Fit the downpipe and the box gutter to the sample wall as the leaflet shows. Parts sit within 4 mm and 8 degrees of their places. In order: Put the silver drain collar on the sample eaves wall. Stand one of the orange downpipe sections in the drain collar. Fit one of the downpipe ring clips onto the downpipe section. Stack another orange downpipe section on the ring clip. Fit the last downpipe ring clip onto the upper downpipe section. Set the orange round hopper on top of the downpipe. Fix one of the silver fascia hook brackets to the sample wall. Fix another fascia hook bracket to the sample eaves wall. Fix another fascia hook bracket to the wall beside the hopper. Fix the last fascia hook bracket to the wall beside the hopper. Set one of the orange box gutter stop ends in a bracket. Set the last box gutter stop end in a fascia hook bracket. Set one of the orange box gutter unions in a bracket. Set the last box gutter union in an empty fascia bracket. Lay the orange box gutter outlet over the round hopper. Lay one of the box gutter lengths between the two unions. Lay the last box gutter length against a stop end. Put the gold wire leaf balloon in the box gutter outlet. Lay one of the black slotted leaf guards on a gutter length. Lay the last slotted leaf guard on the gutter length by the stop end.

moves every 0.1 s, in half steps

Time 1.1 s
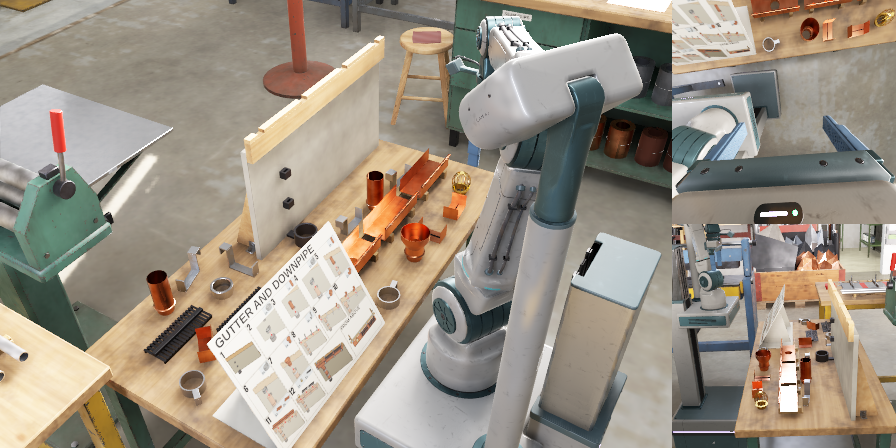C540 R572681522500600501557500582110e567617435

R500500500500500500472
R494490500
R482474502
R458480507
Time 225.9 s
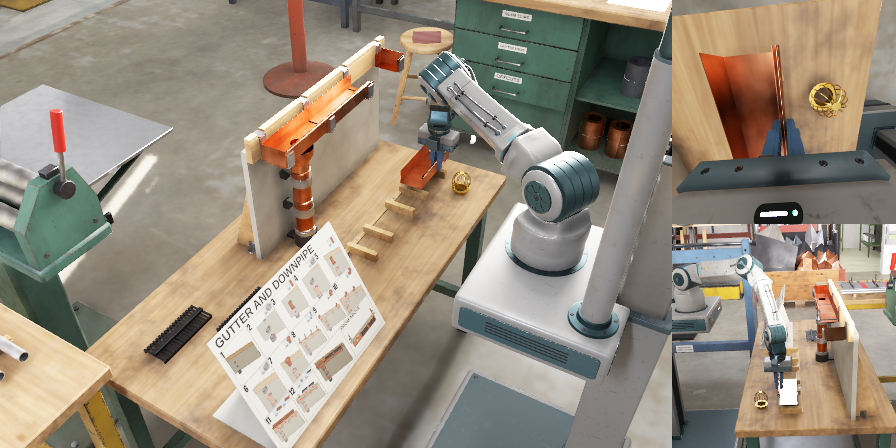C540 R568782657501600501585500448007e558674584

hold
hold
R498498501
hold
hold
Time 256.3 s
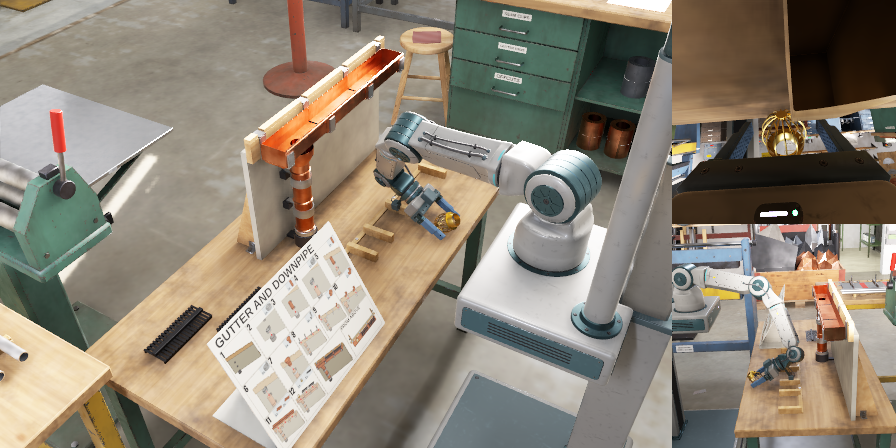C540 R572798604573553457552499586090e538703569

R500500500
hold
R500500500500500500493
hold
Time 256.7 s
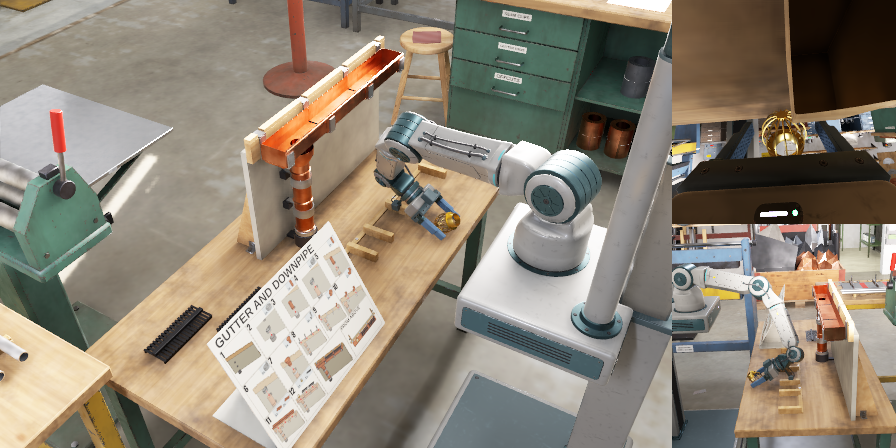C540 R572798604573553457552499586088e538703569

hold
R500500500500500500493
hold
R502500499500500500493
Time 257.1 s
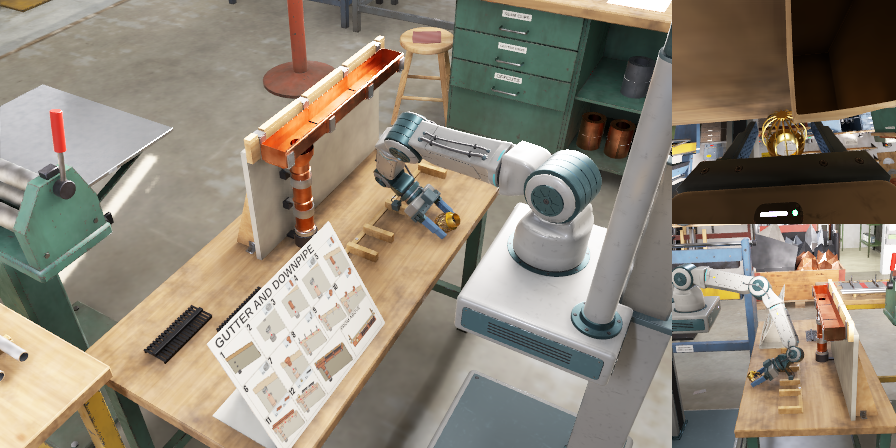C540 R572798603573553457552499586076e538703569

hold
R500500500500500500493
hold
R500500500500500500493
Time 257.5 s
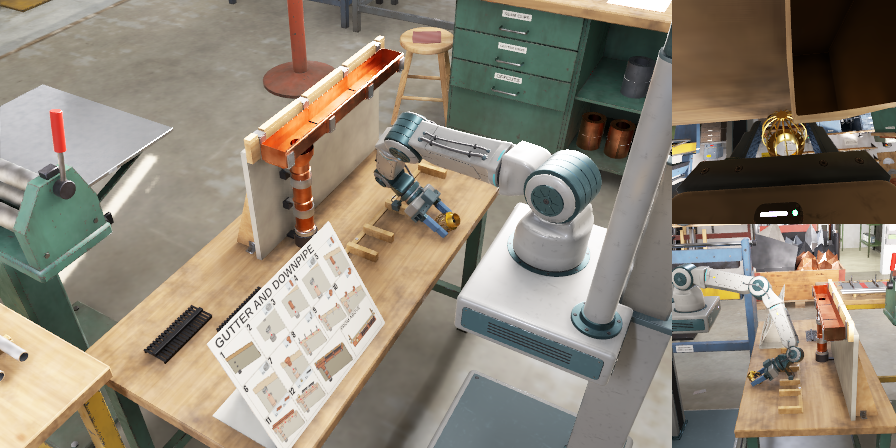C540 R572798603573553457552499586056e538703569

hold
R500498500500500500493
hold
R500500500500500500493
R500500500500500500504
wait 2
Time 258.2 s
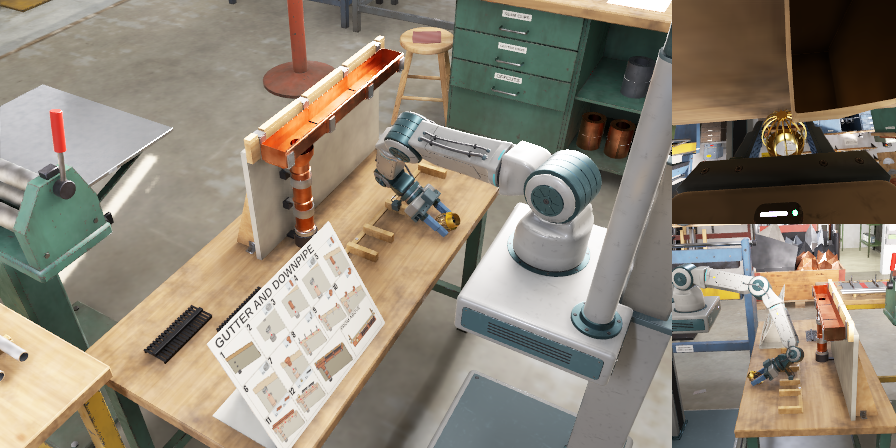C540 R572798603573553457552499586056e538703569

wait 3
R501486502501500502500
R502474506504500505500
R501472508513502512500
R499480509520504518500e486436492
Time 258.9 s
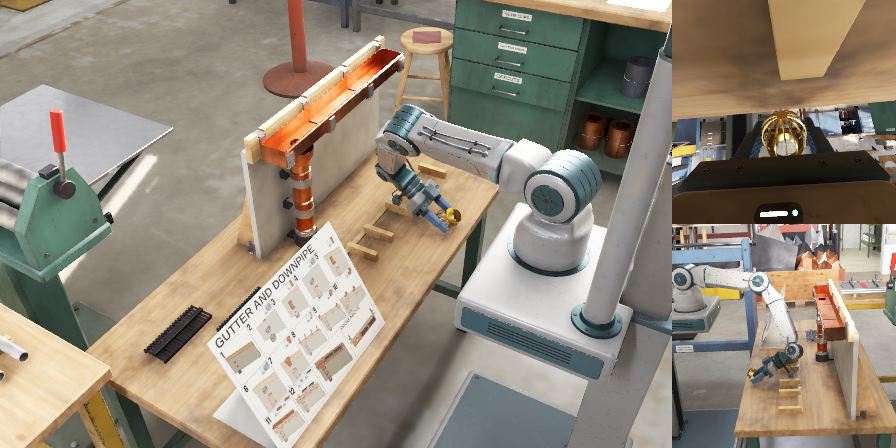C540 R573794604570558459552498585056e537696569

R499488509523504523500
R499492509525504527500
R498492511527504528500
R498494513528504530500
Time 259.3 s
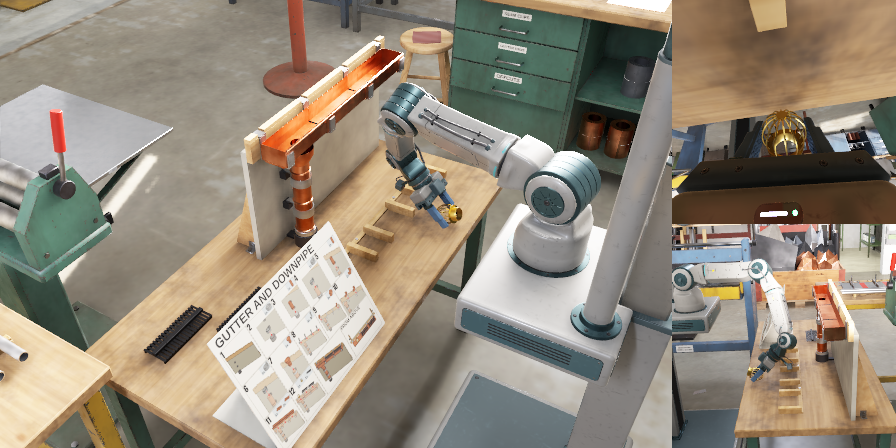C540 R573792606557576468555493583056e536682568

R498496513528504530500
R498496513528504530500
R499496515527504528500
R499496515527504528500
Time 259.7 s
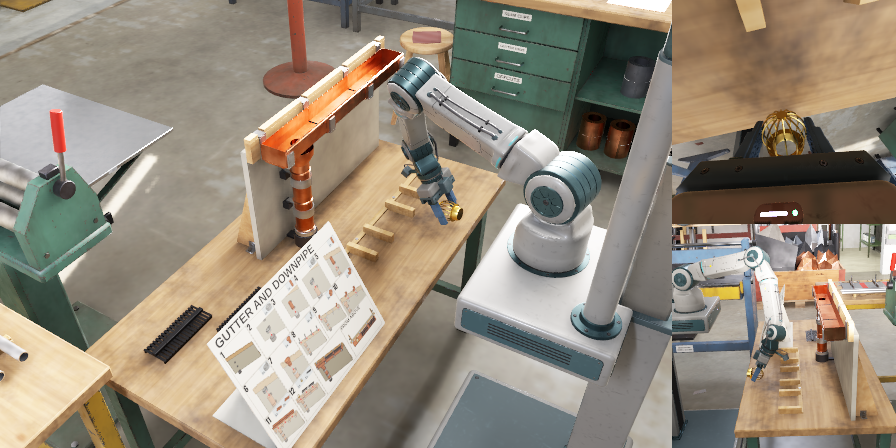C540 R573792609542589481559489580056e540668569

R499496515530504529500
R499498515528504530500
R499498515528504530500
R500498517527504528500
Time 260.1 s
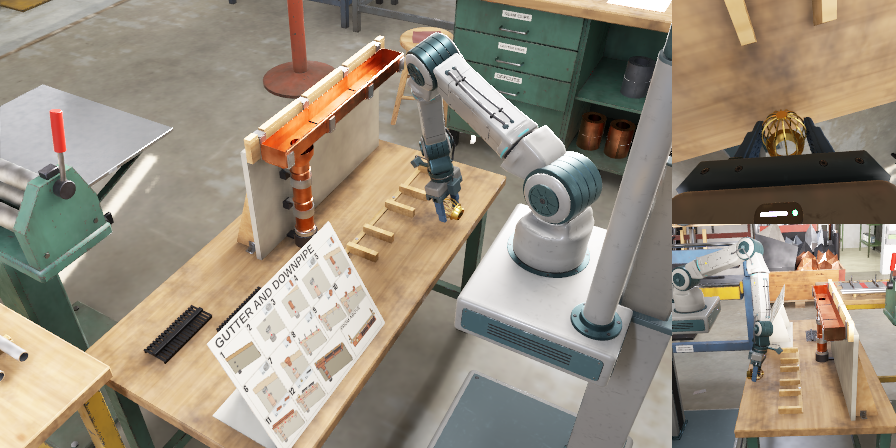C540 R573791612520598501564486576056e551656573

R498498518528504530500
R497498516528504530500
R500498517528506530500
R500496517528504530500
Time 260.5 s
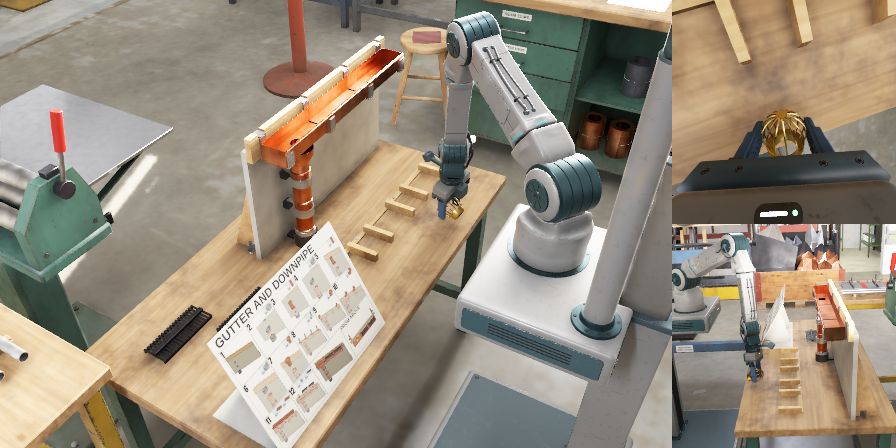C540 R573791616502598520569484571056e575649582

R500496517528504530500e669512549
R498496518528504530500e666530541
R498498518528504530500e654544531
R497498516529504532500e639556519
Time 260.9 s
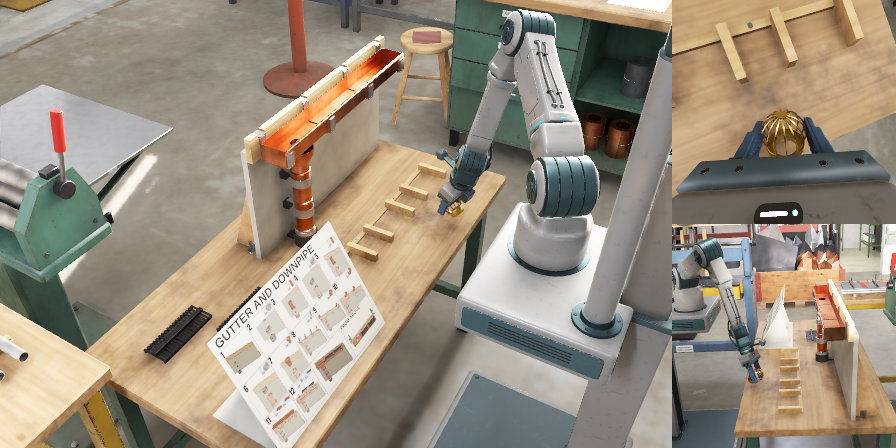C540 R573791618486592537573485566056e605653590

R497498516529504532500e632564511
R497498516529504532500e621572505
R500498517529504532500
R498498513529504532500
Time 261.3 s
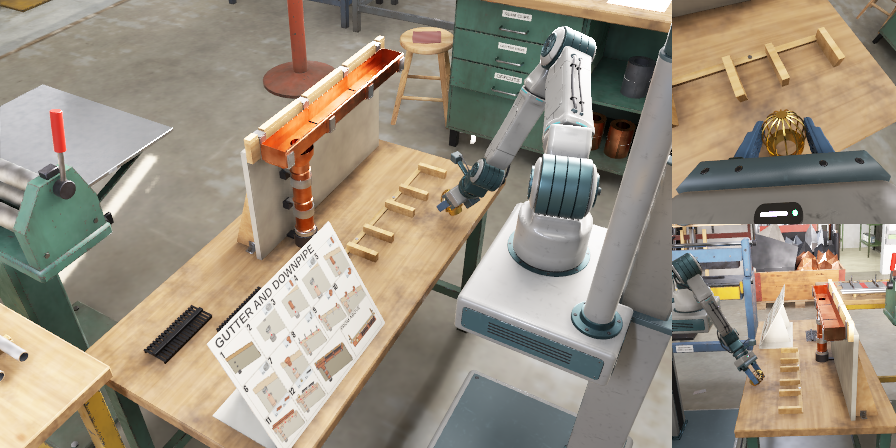C540 R573791622470579554578487561056e629666591

R498498513528504530500
R498498513528502530500
R501500515528502530500e579590477
R501498515528504530500e573594473
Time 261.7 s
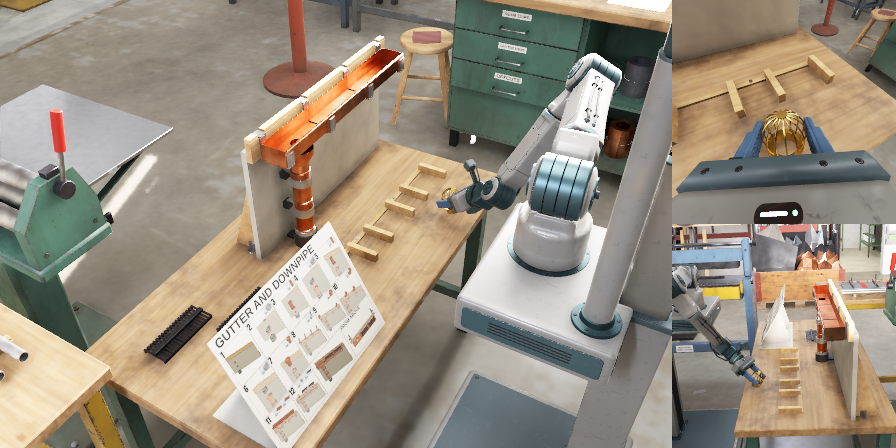C540 R573790625456557570582493557056e645682588

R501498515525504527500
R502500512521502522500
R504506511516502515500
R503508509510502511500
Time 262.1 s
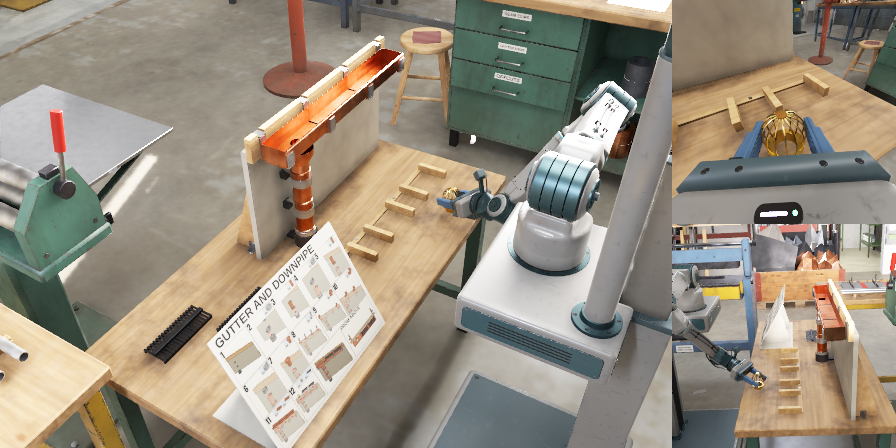C540 R574791627450538578583497555056e654697583

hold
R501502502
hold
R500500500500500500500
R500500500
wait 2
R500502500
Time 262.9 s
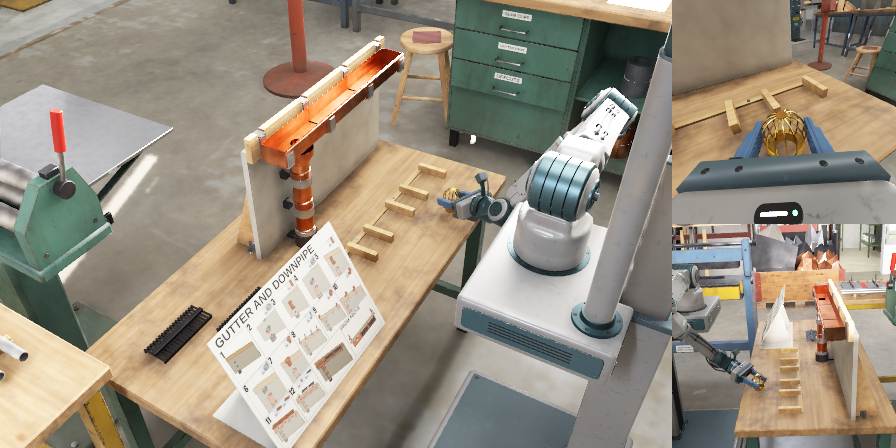C540 R574791628449535579584498555056e654699583

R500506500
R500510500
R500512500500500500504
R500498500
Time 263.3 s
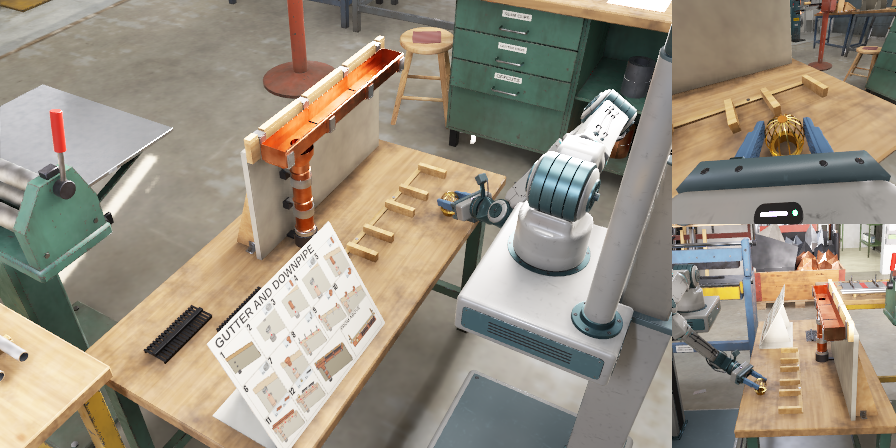C540 R574793628449535579584498555054e654700583

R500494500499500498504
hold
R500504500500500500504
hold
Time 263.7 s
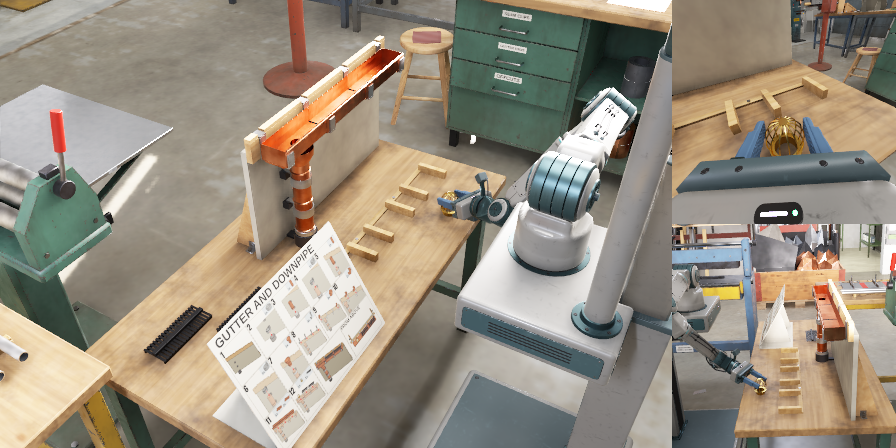C540 R574791628449535579584498555053e654699583

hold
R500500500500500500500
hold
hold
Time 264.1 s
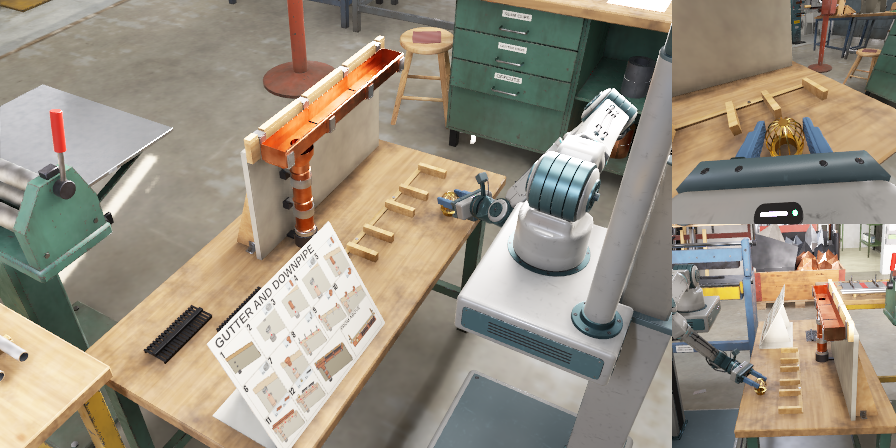C540 R574791628449534579583498555053e654699583

hold
R500504500497500499527
hold
hold
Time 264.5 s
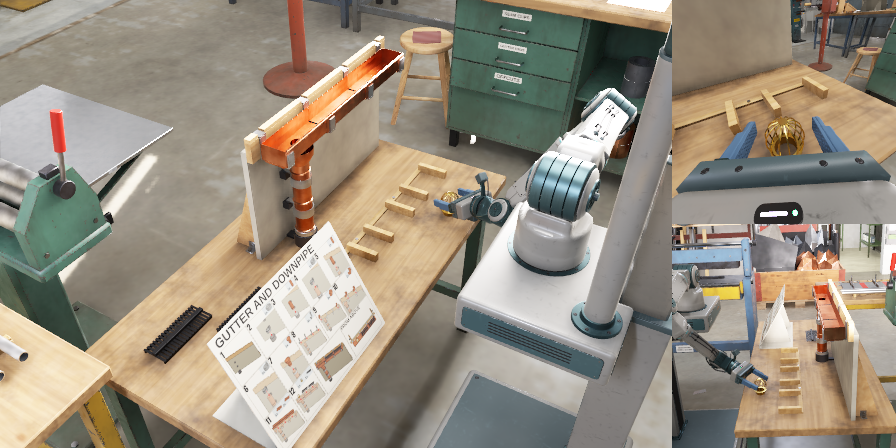C540 R574792628449535579583498555080e654699583

hold
R501498497
R508496486
R518492472
R529484457497500499500
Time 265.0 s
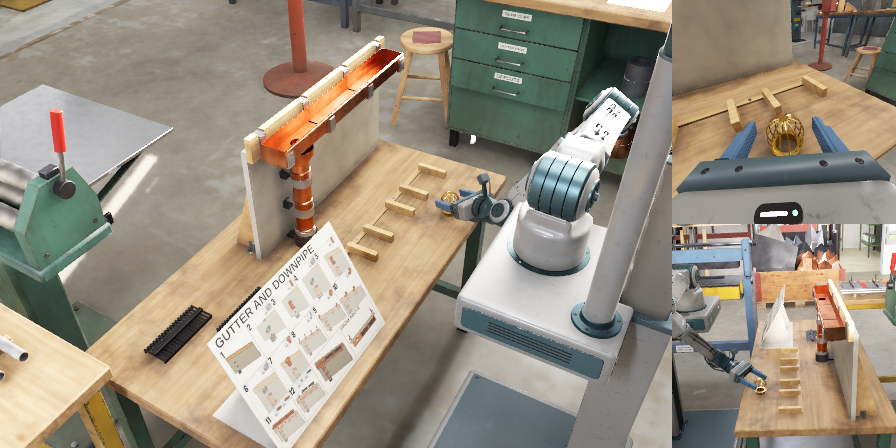C540 R575791626449535579583498555080e656698582

R533478452494500496500
R525476463484496485500
R511476483472492476500
R499476503463490469500e444362523
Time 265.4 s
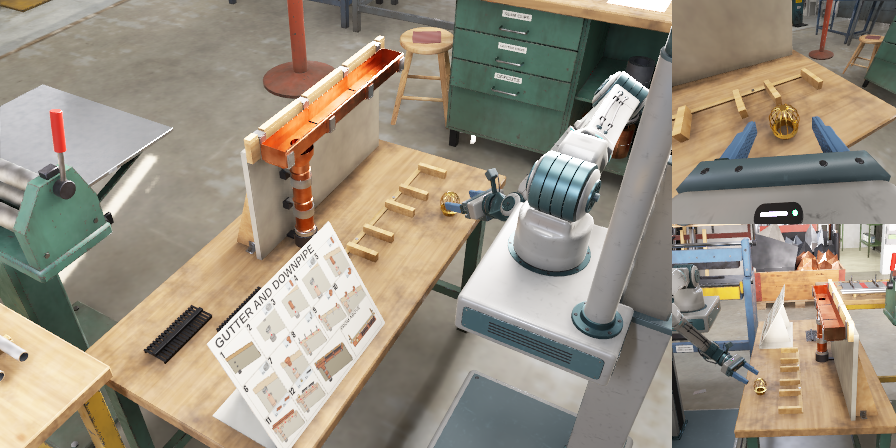C540 R581786618451547573582497557080e657685582

R497480510460492468500
R495480510460492466500
R495482510458490466500
R495480510458490466500
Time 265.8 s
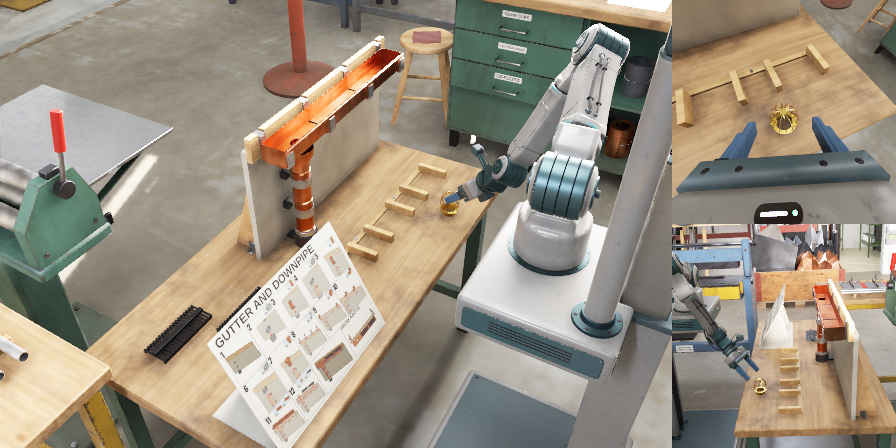C540 R580782621461575554578495563080e639658585

R496482512460490466500
R491484512460492466500
R488484513460492468500
R486488514464492471500
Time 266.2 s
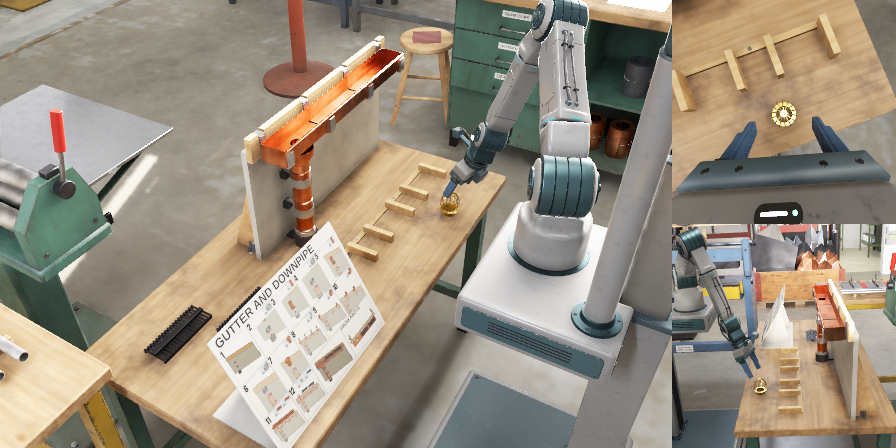C540 R578778623477593529573497568080e613641584

R484492514470492475500
R486506514480496482500
R491516510490498489500
R497518503
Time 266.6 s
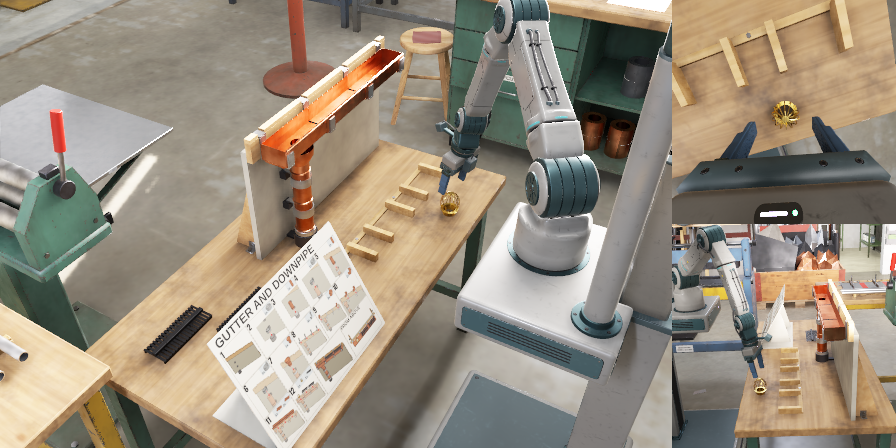C540 R575778626488598514571498571080e595641583

hold
hold
hold
hold
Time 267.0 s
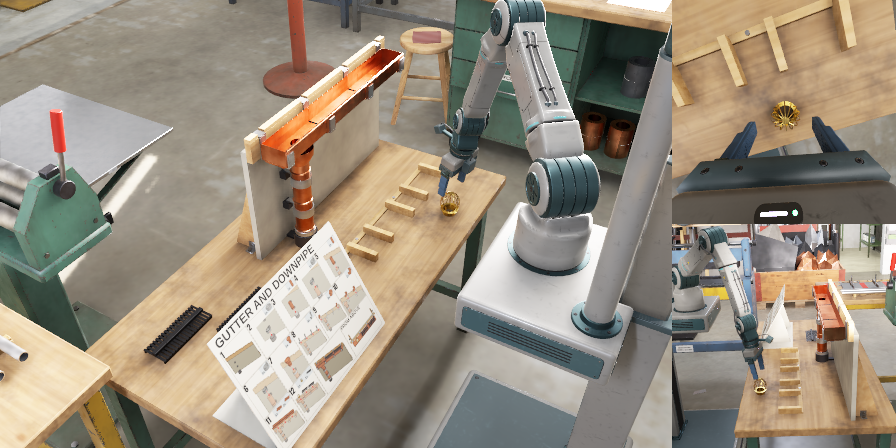C540 R575779626489599513570498571080e594642584

R499514504
R500530506499502498500
R499548504
R499556503500502500500
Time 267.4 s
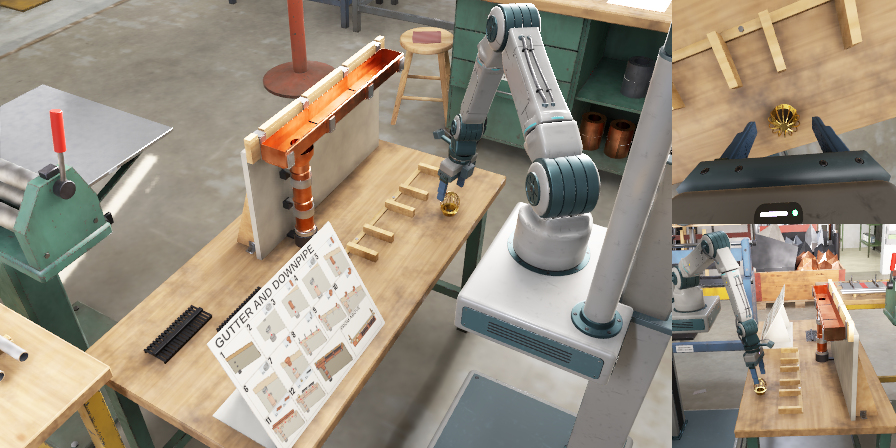C540 R575786627490599513571498570080e593646586

R500558500
R501552502
R500540500
R500528500
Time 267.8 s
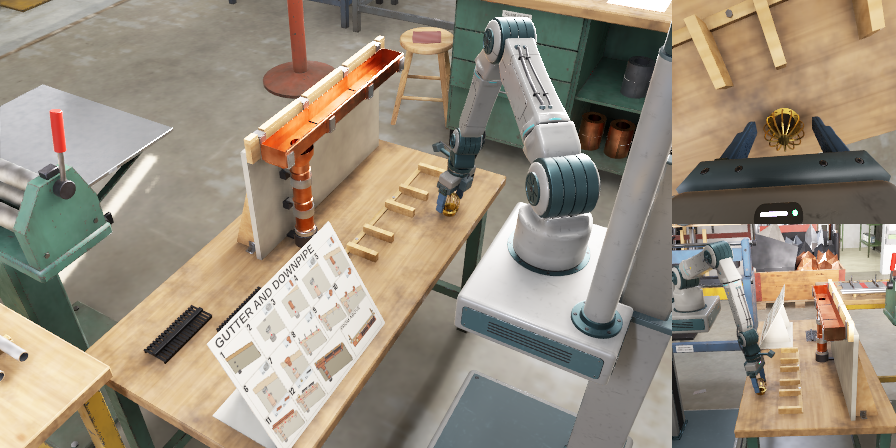C540 R575795627490599513571498570080e593655590

R500514500
hold
hold
R500500500500500500464
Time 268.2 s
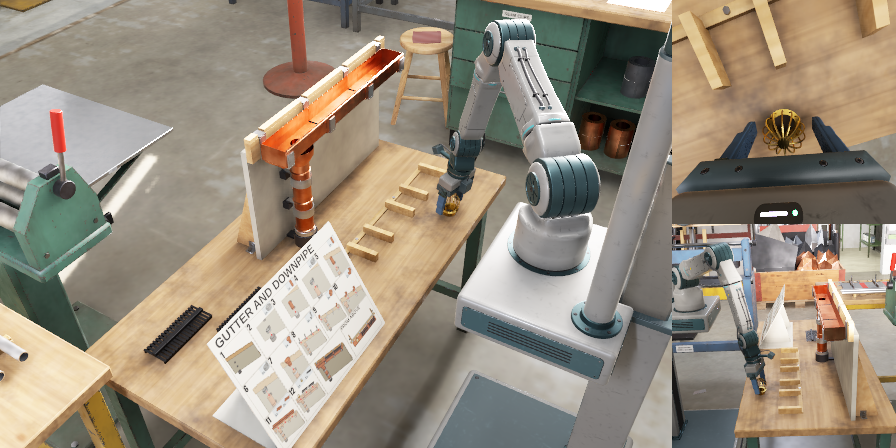C540 R575797627490599513571498570080e593657591

hold
hold
hold
R500498500
R500490500
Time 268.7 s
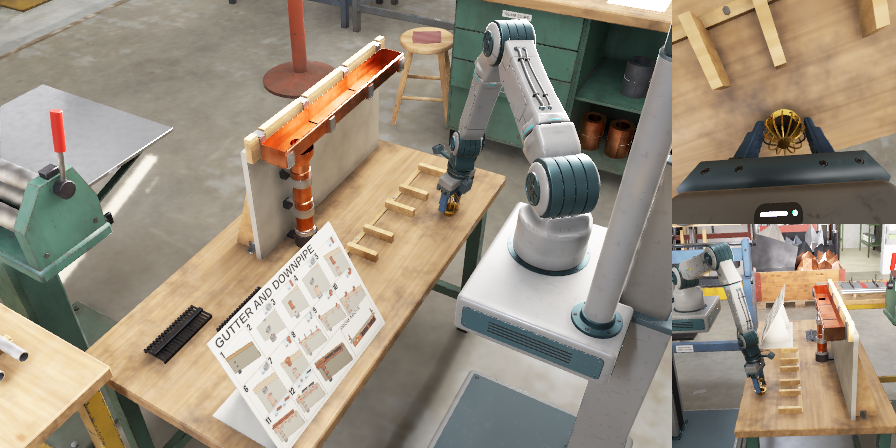C540 R575797627490599513571498570056e593657591

R500478500
R500466500
R500460500
R500464500
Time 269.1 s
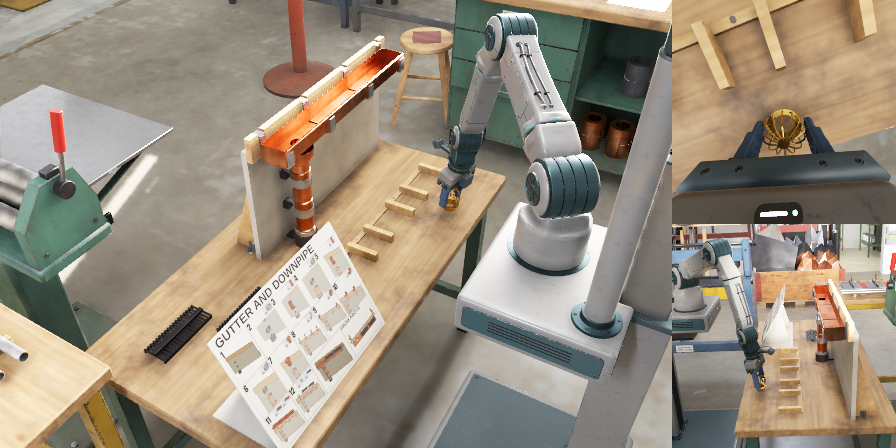C540 R575792627490599513571498570056e593652589

R500472500
R501484497
hold
R500500500
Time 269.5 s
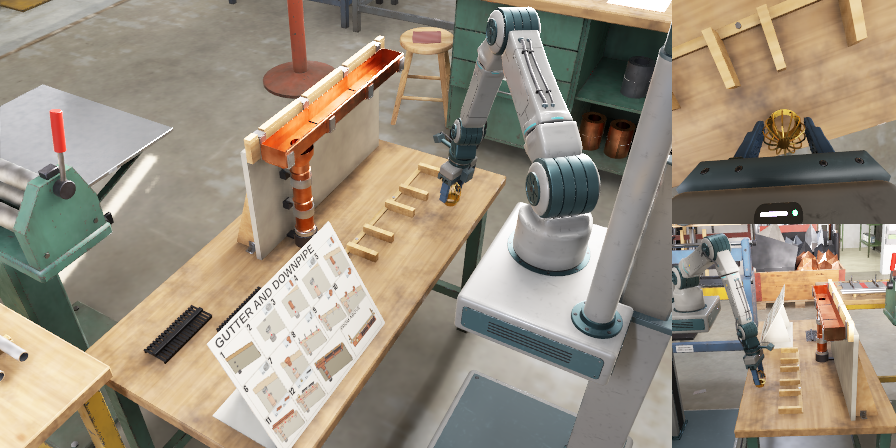C540 R575787627490599513571498570056e593648587

hold
hold
hold
R497478499
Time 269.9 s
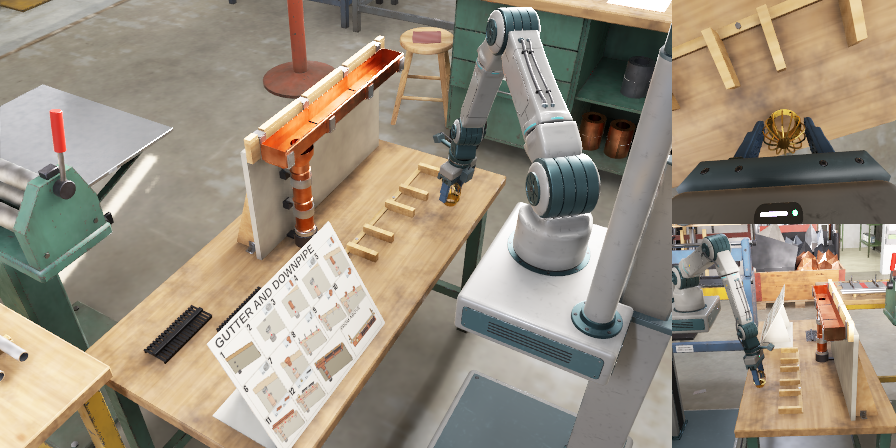C540 R575787627490599513571498570056e593649587

R490456497
R474432493
R457422486498498501500
R438414482500496500500
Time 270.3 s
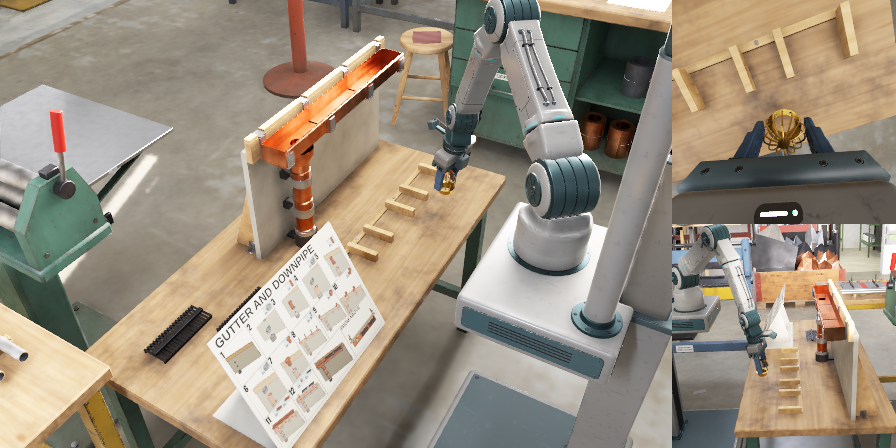C540 R569773625489599513571499570056e590639582

R428414473500494500500
R420416468500494500500
R417420466500492500500
R417422466500492500500
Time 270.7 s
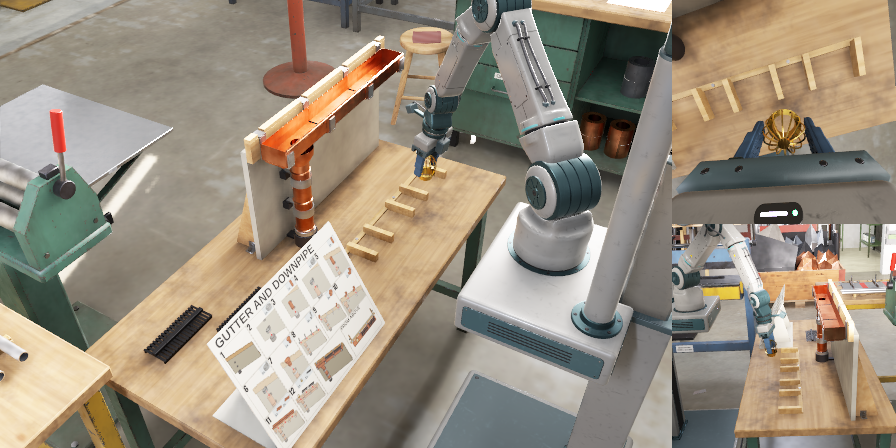C540 R555759620488598513568498573056e581627570

R420422461500492500500
R421420459498494501500
R420420457498494501500
R421420459501492502500
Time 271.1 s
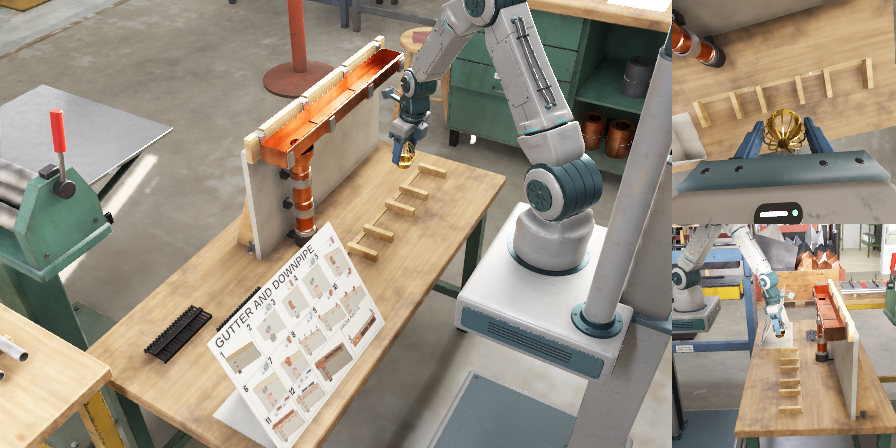C540 R539743612487598512565499576056e574618557

R421422459501492502500
R420422461501492502500
R415422465500492500500
R412424468500492500500
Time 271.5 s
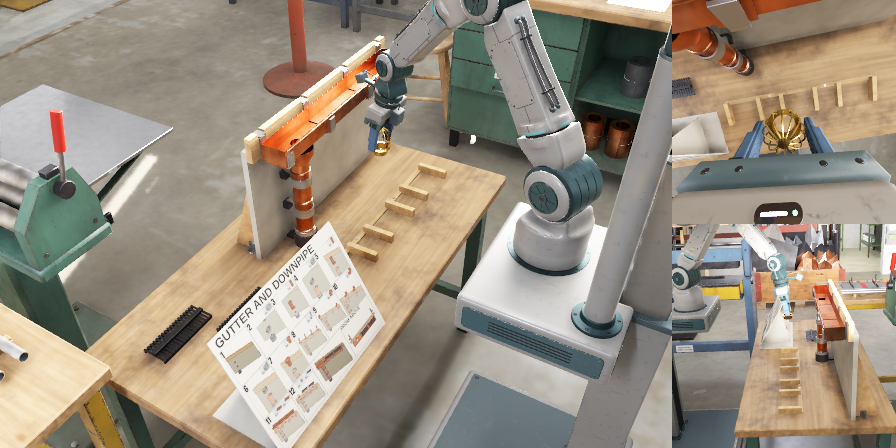C540 R520725604486598512560499580056e571612545

R409426474500494500500
R407430479501494502500
R404434482501492502500
R400438488501492502500
